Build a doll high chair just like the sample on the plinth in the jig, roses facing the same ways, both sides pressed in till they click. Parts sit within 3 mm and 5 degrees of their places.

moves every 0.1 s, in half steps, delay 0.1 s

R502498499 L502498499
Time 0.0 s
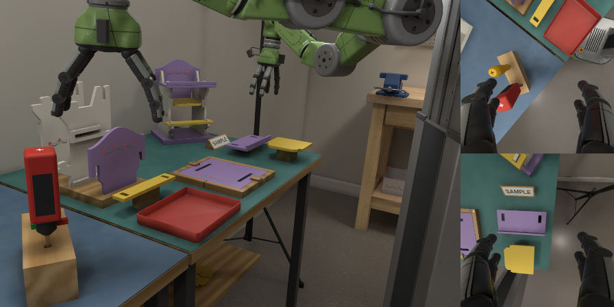C517 R534549604491600497545507589126t518426647i518574647m482574647r482426647e578516546 L453531403496600506600504507126t518574647i518426647m482426647r482574647e529486416

R502492499 L502492499
R502480499e499482502 L502480499e498482499
R502468501e499470502 L502468501e498470499
R502466501e499466502 L502466501e498466499
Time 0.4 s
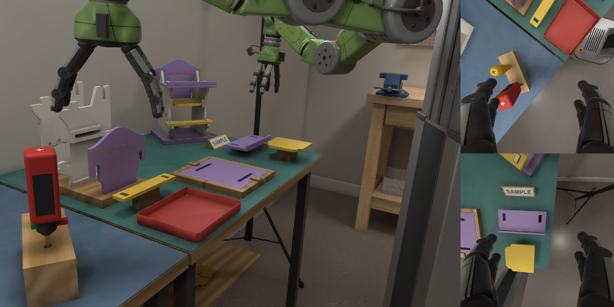C517 R534545604491600497545507589126t518426647i518574647m482574647r482426647e578512546 L452527403496600506600504507126t518574647i518426647m482426647r482574647e528482416

R502476499e500476500 L504476499e498476499
Le500488500
hold
L500500500
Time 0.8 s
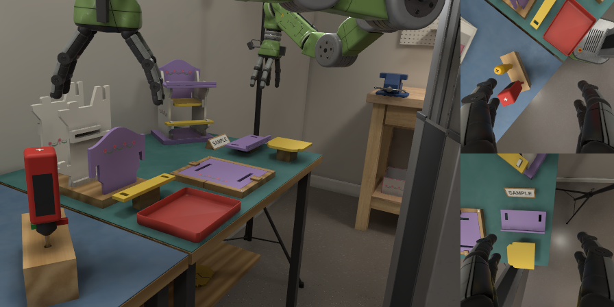C517 R534542604491600497545507589126t518426647i518574647m482574647r482426647e579509546 L453524403496600506600503507126t518574647i518426647m482426647r482574647e529479416

hold
hold
B500501498
B502503490
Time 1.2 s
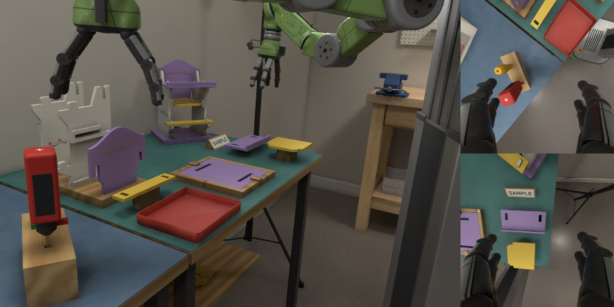C517 R534542604491600497545507589126t518426647i518574647m482574647r482426647e579509546 L452524403496600506600503507126t518574647i518426647m482426647r482574647e528479416

B505506477
B508509464
B511513453
B513516443
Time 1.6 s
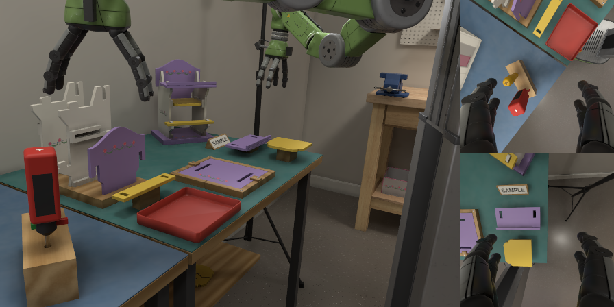C517 R542542606491600498552507585126t518426647i518574647m482574647r482426647e581509545 L445524412496600506600504500126t518574647i518426647m482426647r482574647e523479419

B515518434
B516519428
B517519424
B517520422
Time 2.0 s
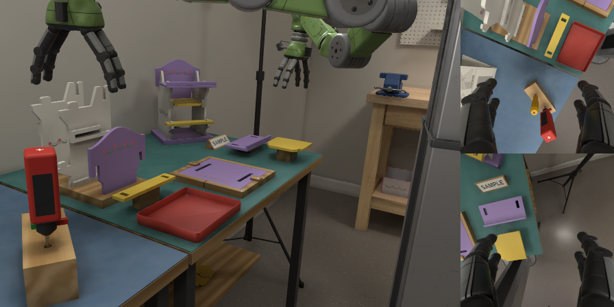C517 R561542609491600500568507573126t518426647i518574647m482574647r482426647e587509542 L428524438498600507598503480126t518574647i518426647m482426647r482574647e507479429

B518520421
B517520425
B516519429
B514517436
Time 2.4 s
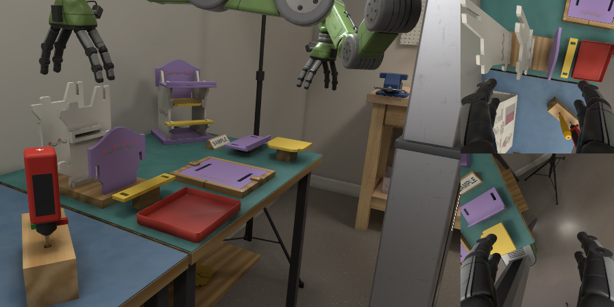C517 R584542609491600502583507556126t518426647i518574647m482574647r482426647e595509537 L416524473499600507591503458126t518574647i518426647m482426647r482574647e490479445

B512514445
B510512456
B507509467
B505506479
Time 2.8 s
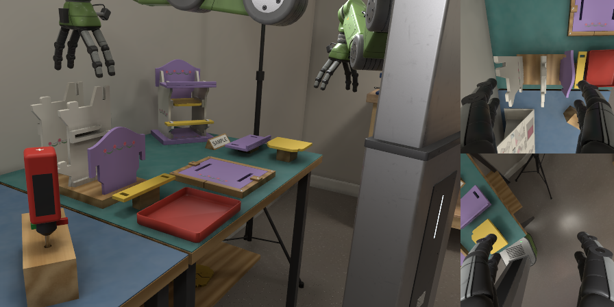C517 R600542605491600503591507541126t518426647i518574647m482574647r482426647e600509532 L412524498501600507583503444126t518574647i518426647m482426647r482574647e480479461

hold
hold
hold
hold
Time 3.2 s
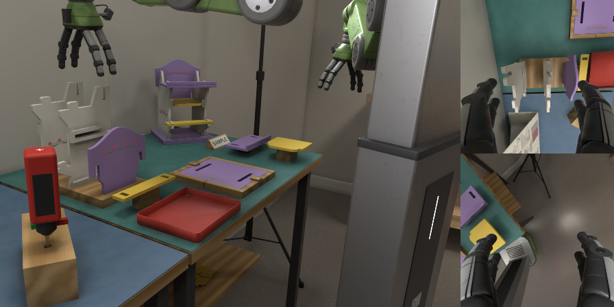C517 R602542605491600503591507540126t518426647i518574647m482574647r482426647e600509532 L412524500501600507582503443126t518574647i518426647m482426647r482574647e479479463

hold
hold
R481502493506486500500 L496498499501500504500t500497500i500504500m500504500r500496500
R463506483511468499500 L492498500502498509500t500491500i500509500m500509500r500491500
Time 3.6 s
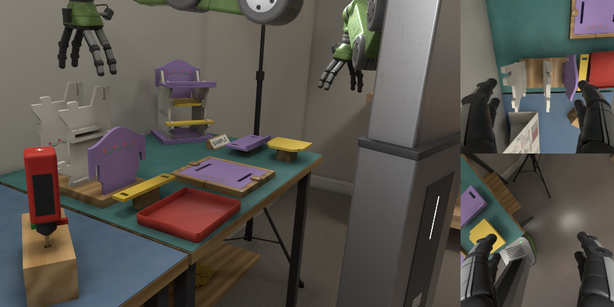C517 R602542605491600504591506541126t518426647i518574647m482574647r482426647e600509532 L412524500500600507582504443126t518574647i518426647m482426647r482574647e479479463

R445510474516452496500 L490496499505498512500t500488500i500512500m500512500r500488500
R431512470520442495500 L484496500507498512500t500490500i500511500m500511500r500489500
R421516470520438495500 L473500501508496515500t500493500i500511500m500511500r500489500
R417520469518434495500 L461504506509496513500t500494500i500511500m500511500r500489500
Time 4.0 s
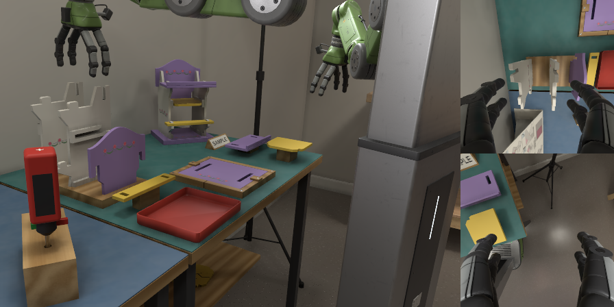C517 R586545599491599514565495575126t518426647i518574647m482574647r482426647e596516521 L407524501490599511582514445102t518560647i518442647m482442647r482558647e480483462

R417522469519432493500 L454512508508496502500t500495500i500511500m500511500r500489500
R417522469519432491500 L450516509508496494500t500494500i500511500m500511500r500489500
R415524468517432490500 L455518506506498487500t500493500i500511500m500511500r500489500
R415528468515430490500 L466518503503498482500t500492500i500511500m500511500r500489500
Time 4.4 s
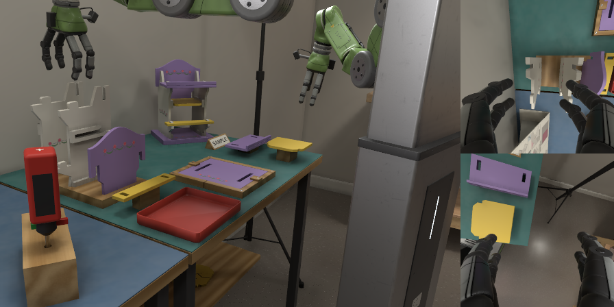C517 R571549594489597521526482595126t518426647i518574647m482574647r482426647e596519513 L398527503491598515584515448084t518553647i518454647m482454647r482546647e474482463

R415530468515430490500 L477514502503500482500t500491500i500512500m500512500r500488500
R417530469515430492500 L485510502502500484500t500491500i500512500m500512500r500488500
R419532469513432491500 L491508502501500488500t500491500i500505500m500505500r500495500
R421534470511432491500 L494506500501500490500t500490500i500505500m500505500r500495500
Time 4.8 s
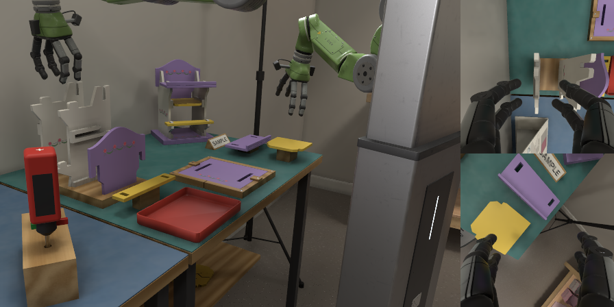C517 R552556587485596526475471592126t518426647i518574647m482574647r482426647e597521508 L393530503505599516585504448059t518542647i518467647m482467647r482533647e463475465

R428532474508438492500 L496504501500500494500t500489500
R438528478508448494500 L498500501499500496500t500493499i500514497m500514497r500486497
R455522483505462497500 L500500500t500498500i500501500m500501500r500499500
R472514488502474499500 Lt500498500i500498500m500498500r500502500
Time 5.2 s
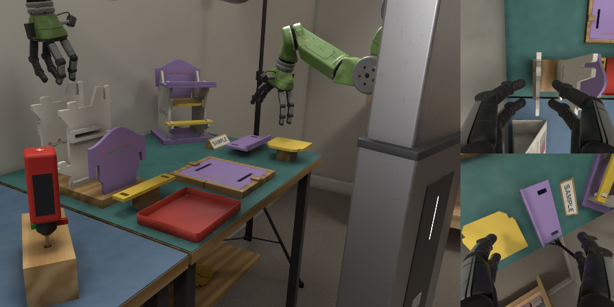C517 R537562581481595525437469571126t518426647i518574647m482574647r482426647e597522508 L392531504510598516585500448039t518531647i518476646m482476646r482524646e458472466

R487506494502486501500
hold
hold
hold
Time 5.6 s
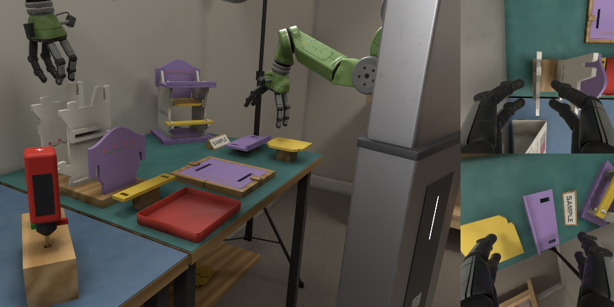C517 R534564580479595524431468565126t518426647i518574647m482574647r482426647e596522508 L392531504510598516585500448042t518529647i518471646m482471646r482529646e458471466

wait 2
R504498501 L504496499
L506496500
R504498499
hold
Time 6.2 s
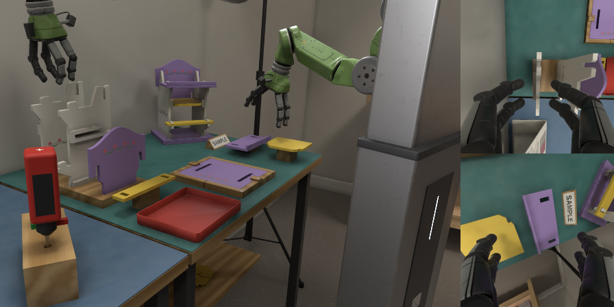C517 R534564580479595524431468565126t518426647i518574647m482574647r482426647e596522508 L392531504510598516585500448042t518529647i518471646m482471646r482529646e458472466

hold
hold
L504522499t500495500i500505500m500505500r500495500
L505548497500498500500i500510500m500510500r500490500
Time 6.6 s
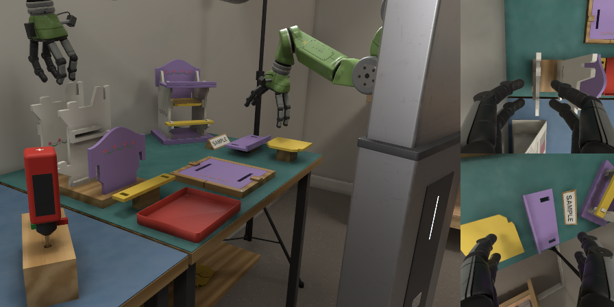C517 R534563580479595524431468565126t518426647i518574647m482574647r482426647e596522508 L392533504510598516585500448040t518528647i518472646m482472646r482528646e458472466

L505566497t500495500i500505500m500505500r500495500
L502568499t500495500i500505500m500505500r500495500
L504558499502500501500t500497499i500504499m500504499r500496499
L504544501t500488496i500518494m500518494r500482494
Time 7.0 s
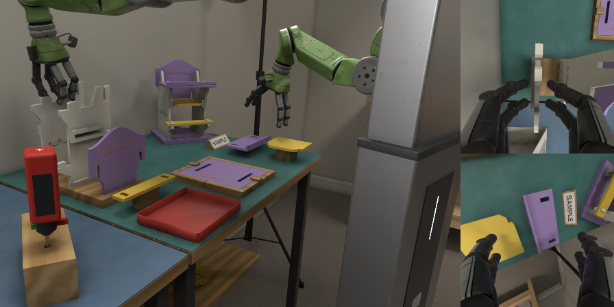C517 R534563580479595524431468565126t518426647i518574647m482574647r482426647e596522508 L392546504510598516586499449027t518522647i518479646m482479646r482521646e458477466

L502532499t500497499i500504499m500504499r500496499
L502522499t500490497i500513495m500513495r500487495
L502512499t500504502i500492503m500492503r500508503
hold
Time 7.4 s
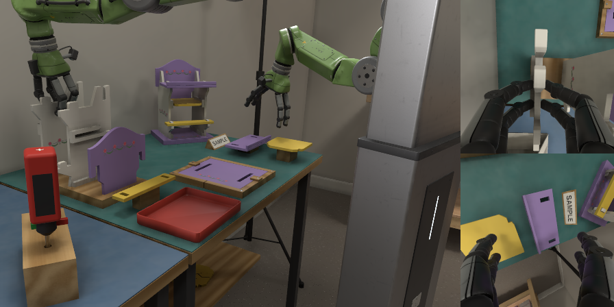C517 R534563580479595524431468565126t518426647i518574647m482574647r482426647e596522508 L392552504510598517586500449007t518513644i518490643m482490643r482511643e458480466

Li500489504m500489504r500509504
Li500496501m500496501r500504501
L504496499t500498500i500502500m500502500r500498500
Lt500496501i500505500m500505500r500494500
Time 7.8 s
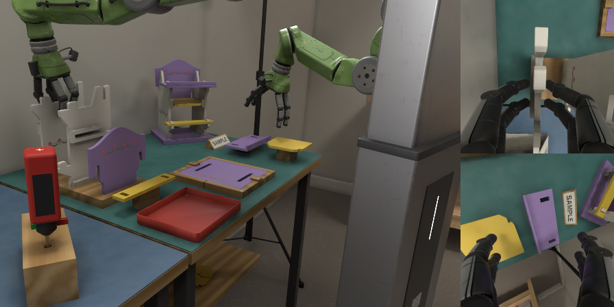C517 R534564580479595524431468565126t518426647i518574647m482574647r482426647e596522508 L392553504510598517586500449023t518519646i518480647m482480647r482520647e458480466

Lt500496500i500505500m500505500
Lt500495500i500505500m500505500r500495500
Lt500495500i500505500m500505500r500494500
Lt500495500i500505500m500505500r500494500
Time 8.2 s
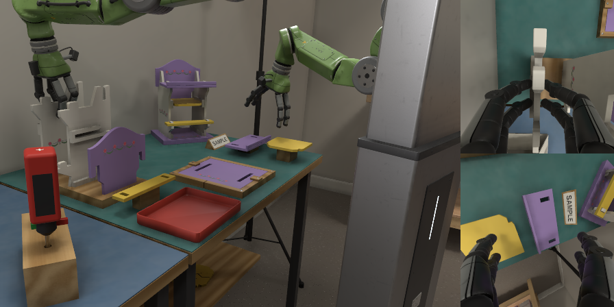C517 R534563580479595524431468565126t518426647i518574647m482574647r482426647e596522508 L392552504510598517586500449011t518513647i518486647m482486647r482514647e458480466

Lt500495500i500505500m500505500r500494500
Lt500499499i500502499m500502499r500498499
Lt500488494i500518491m500518491r500482491
Lt500478487i500532480m500532480r500468479
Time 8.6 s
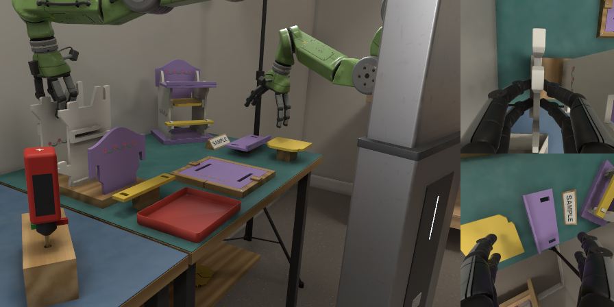C517 R534563580479595524431468565126t518426647i518574647m482574647r482426647e596522508 L392552504510598517586500449006t518511647i518488647m482488647r482510647e458480466

L502494499t500471481i500540471m500541471r500459469
R502500499503492497500e498502501 L502472499t500472482m500540472r500460471e498482501
R502500499504482495500 L506450502
R504498499506472493500 L526442518t500473483i500539473
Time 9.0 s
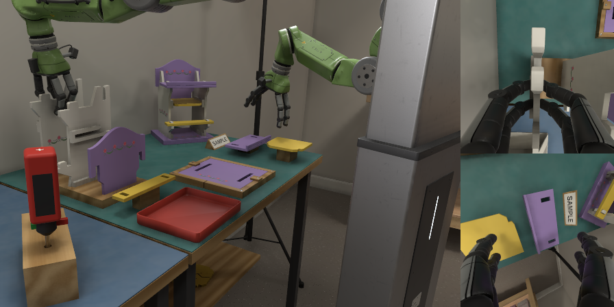C517 R534564580480595524428469562126t518426647i518574647m482574647r482426647e596522508 L392550504510598517586500449002t518508645i518490645m482490646r482508646e458479466

R504498499507468491500 L550448537501500502500
R504500501509462490500 L569468557503500505500
R504500501509458490500 L581486568
R504500501510454488500 L588496572501500502500
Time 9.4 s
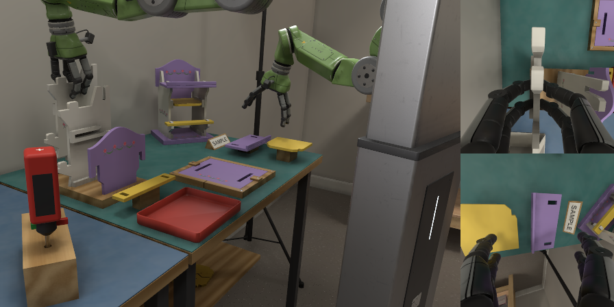C517 R534564580480595524413471540126t518426647i518574647m482574647r482426647e596522508 L403541512507598518586503449002t518508645i518490646m482490646r482508646e466482467

R502498501510452488500 L587496568503500503500
R501498498511452489500 L590498563503500503500
R502498499511452489500 L592496557503500503500
R502500499510452488500 L599498548503500503500
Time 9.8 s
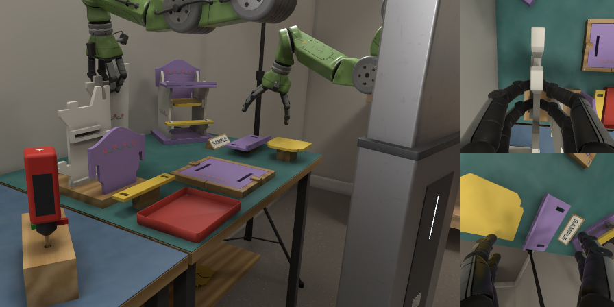C517 R534563581479595524402478500126t518426647i518574647m482574647r482426647e596522508 L423541529504598520586507449002t518508645i518490646m482490646r482508646e483491471

R502500499510452488500e497500503 L601498541e561522496
R502498499510452488500e498504501 L604498529502500501500e560518492
R502498499511452489500 L605498519
R501498498511452489500 L604500506
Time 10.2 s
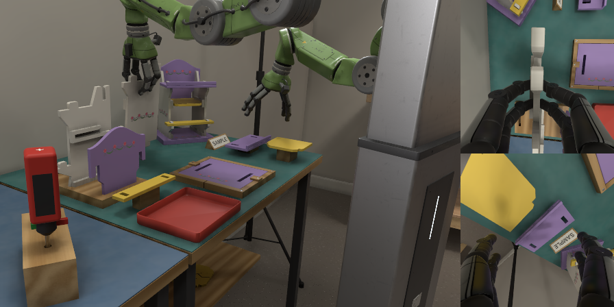C517 R534564581479595524406487469126t518426647i518574647m482574647r482426647e596522508 L442541535502598521586509449002t518508645i518490646m482490646r482508646e493495470

R501498498512452487500 L601498495
R501500498510454486500 L599500482499500498500
R501500496510454488500 L595500473
R501498498509458490500 L590502467497502495500
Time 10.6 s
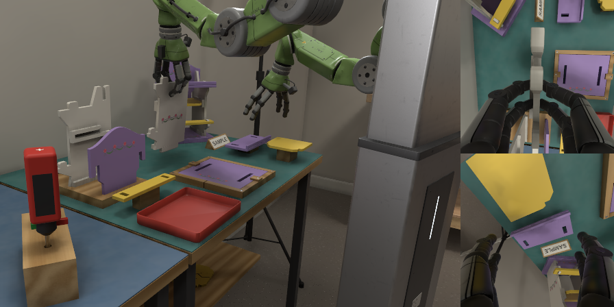C517 R534564581479595524422499437126t518426647i518574647m482574647r482426647e596522508 L463541534502598521586509450002t518508645i518490646m482490646r482508646e506500463

R502498499508464492500 L585502462497502495500
R501498498506470493500 L580502458497500495500
R501500498506476493500e499502502 L577500455497500495500e540500447
R501498498504482495500 L574500456
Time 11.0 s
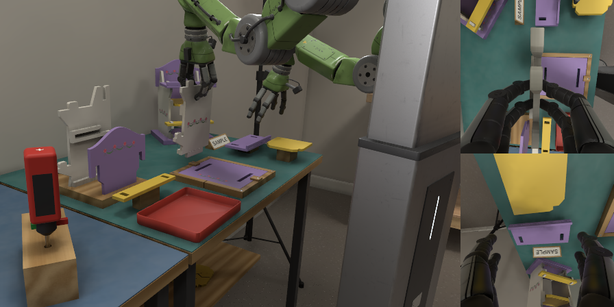C517 R534564580479595524441507420126t518426647i518574647m482574647r482426647e596521508 L481542526504598520586506449002t518508645i518490646m482490646r482508646e516503453

R501498498503488497500 L572502458497502495500
L570502459497502495500
L568502459497500495500
L565502460497500495500
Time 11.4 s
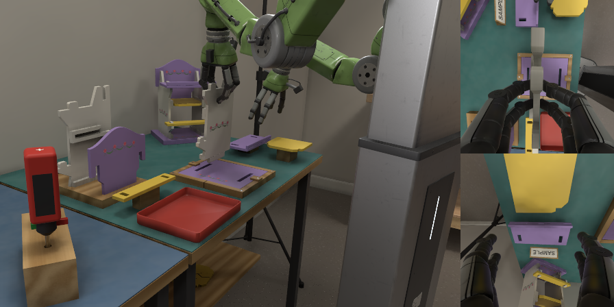C517 R534564581479595524447510416126t518426647i518574647m482574647r482426647e596522508 L498542517507598518586503449002t518508645i518490646m482490646r482508646e525504439

Re500498500 L563504461e514518458
Re500496500 L560508463497502495500e511528461
Re503482497 L557514466e506532464
L542520474e504522472
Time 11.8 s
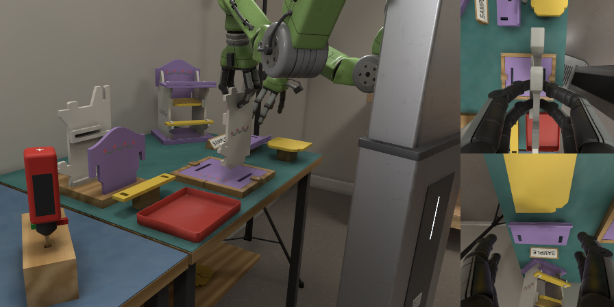C517 R534564581479595524447510416126t518426647i518574647m482574647r482426647e596521508 L510543510509598517586501448002t518508645i518490646m482490646r482508646e528507432

Re501494498 L527520485e501524482
L513514491
hold
hold
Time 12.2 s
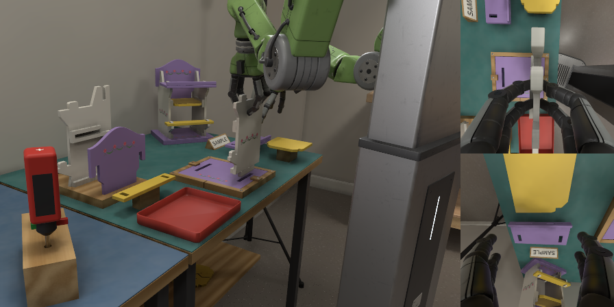C517 R534563580479595524447510416126t518426647i518574647m482574647r482426647e596519508 L515547507510598517586500448002t518508645i518490646m482490646r482508646e528512427

hold
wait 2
L501500498
R501498496 L499500496
hold
